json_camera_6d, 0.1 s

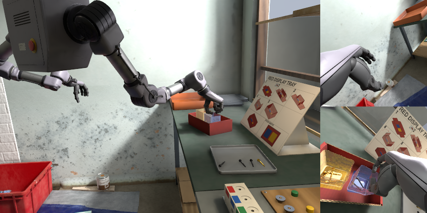R 282 42 1244, 5 97 25, 99 -8 10, 5, tips 15 32 108, 22 61 109, 5 43 73, -11 40 65, -27 38 59. L -476 -56 1466, 13 88 46, -29 48 -83, 70, tips 15 -4 124, 24 -89 125, 5 -89 125, -15 -90 122, -37 -90 109. Base. Camera 450, -5 -97 -25
{"right": {"position": [0.282, 0.042, 1.244], "rotation": [-0.117, -0.242, 0.963, 0.992, -0.081, 0.100], "gripper": 0.005, "thumb": [0.015, 0.032, 0.108], "index": [0.022, 0.061, 0.109], "middle": [0.005, 0.043, 0.073], "ring": [-0.011, 0.040, 0.065], "little": [-0.027, 0.038, 0.059]}, "left": {"position": [-0.476, -0.056, 1.466], "rotation": [0.947, 0.027, -0.319, -0.293, 0.475, -0.830], "gripper": 0.070, "thumb": [0.015, -0.004, 0.124], "index": [0.024, -0.089, 0.125], "middle": [0.005, -0.089, 0.125], "ring": [-0.015, -0.090, 0.122], "little": [-0.037, -0.090, 0.109]}, "base": [0.000, 0.000, 0.000]}

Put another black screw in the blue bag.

{"right": {"position": [0.283, 0.037, 1.209], "rotation": [-0.104, -0.239, 0.966, 0.993, -0.087, 0.085], "gripper": 0.005, "thumb": [0.016, 0.033, 0.108], "index": [0.022, 0.061, 0.109], "middle": [0.005, 0.043, 0.073], "ring": [-0.011, 0.040, 0.065], "little": [-0.027, 0.038, 0.059]}, "left": {"position": [-0.476, -0.056, 1.466], "rotation": [0.948, 0.028, -0.318, -0.292, 0.475, -0.830], "gripper": 0.070, "thumb": [0.015, -0.005, 0.124], "index": [0.025, -0.089, 0.125], "middle": [0.005, -0.089, 0.125], "ring": [-0.015, -0.090, 0.122], "little": [-0.037, -0.090, 0.109]}, "base": [0.000, 0.000, 0.000]}
